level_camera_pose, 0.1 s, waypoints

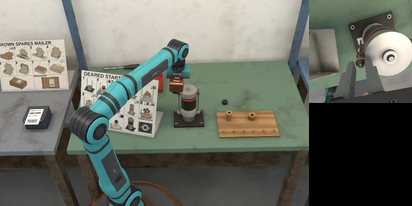R 39 1160 1348, 0 100 0, 100 0 -8, 17. Base. Camera 1391, -5 68 73, 100 7 0
R510790587500600500600500492017 B500500500

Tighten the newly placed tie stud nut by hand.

R510790587500600499587500549016 B501501500
